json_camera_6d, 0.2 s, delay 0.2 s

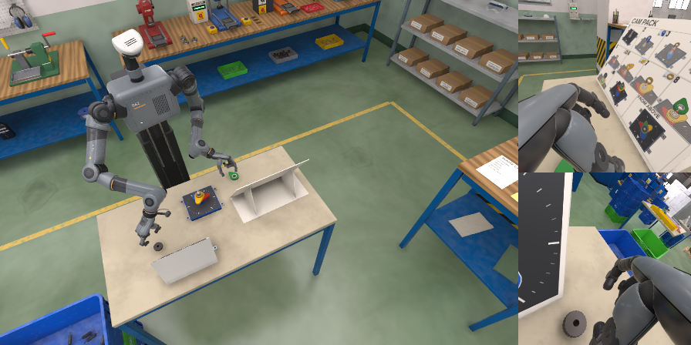R -527 319 1441, 4 63 78, -59 64 -49, 30, tips 17 15 108, 27 78 109, 6 44 75, -13 40 67. L -172 -5 1690, 33 92 23, -90 38 -20, 41, tips 17 -7 124, 27 -85 125, 6 -44 75, -13 -40 67. Base. Camera 1415, -4 -63 -77
{"right": {"position": [-0.527, 0.319, 1.441], "rotation": [0.804, 0.442, -0.397, -0.593, 0.642, -0.485], "gripper": 0.030, "thumb": [0.017, 0.015, 0.108], "index": [0.027, 0.078, 0.109], "middle": [0.006, 0.044, 0.075], "ring": [-0.013, 0.040, 0.067]}, "left": {"position": [-0.172, -0.005, 1.690], "rotation": [0.273, 0.142, -0.951, -0.904, 0.375, -0.204], "gripper": 0.041, "thumb": [0.017, -0.007, 0.124], "index": [0.027, -0.085, 0.125], "middle": [0.006, -0.044, 0.075], "ring": [-0.013, -0.040, 0.067]}, "base": [0.000, 0.000, 0.000]}

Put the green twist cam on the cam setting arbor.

{"right": {"position": [-0.526, 0.318, 1.441], "rotation": [0.804, 0.442, -0.397, -0.593, 0.642, -0.485], "gripper": 0.030, "thumb": [0.017, 0.015, 0.108], "index": [0.027, 0.078, 0.109], "middle": [0.006, 0.044, 0.074], "ring": [-0.013, 0.040, 0.066]}, "left": {"position": [-0.180, -0.020, 1.735], "rotation": [0.538, 0.077, -0.839, -0.747, 0.504, -0.433], "gripper": 0.041, "thumb": [0.017, -0.007, 0.124], "index": [0.027, -0.085, 0.125], "middle": [0.006, -0.044, 0.075], "ring": [-0.013, -0.040, 0.067]}, "base": [0.000, 0.000, 0.000]}
